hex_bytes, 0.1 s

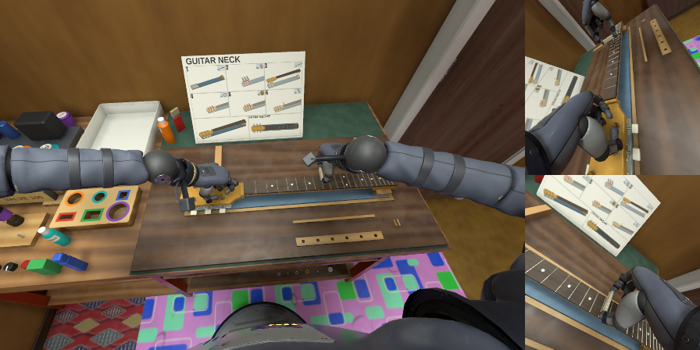R 172 522 387, -1 100 0, -8 0 100, 25, tips 17 18 125, 15 71 125, 6 45 62, -10 43 56, -22 42 51. L -119 570 337, 2 100 1, -86 2 -51, 9, tips 18 -29 106, 18 -64 108, 6 -43 74, -10 -40 66, -21 -39 59. Base. Head -9 54. Camera 1491, 0 81 59, 100 0 0

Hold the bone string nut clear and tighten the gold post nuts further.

800800800800800800E697EE8008008008008008008008008008008008008008007FA80080280A7F2690E68800800800800800800800800800800800800800800800800800800800800
